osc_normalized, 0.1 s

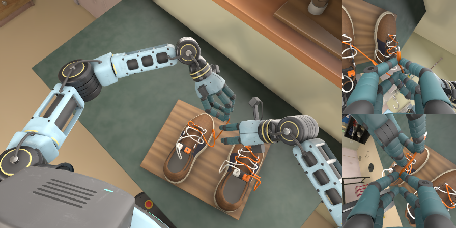R 422 -109 261, -10 64 -76, 60 -57 -56, 0, tips 19 -6 133, 19 8 133, -19 6 132, -19 -6 132. L 480 -81 268, -27 -72 -64, 33 -69 64, 0, tips 19 8 131, 19 -9 131, -19 -6 132, -19 5 132. Base. Camera 149 -127 1025, 31 23 -92, 48 -88 -6

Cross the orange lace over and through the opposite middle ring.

[0.004, 0.000, -0.061, -0.009, -0.058, 0.129, 1.00, 0.000, 0.000, 0.000, 0.000, 0.000, 0.000, 0.000, 0.000, 0.000, 0.000, 0.000, 0.000, -0.038, 0.041, -0.068, 0.113, 0.159, 0.150, 1.00, 0.000, 0.000, 0.000, 0.000, 0.000, 0.000, 0.000, 0.000, 0.000, 0.000, 0.000, 0.000, 0.000, 0.000, 0.000]
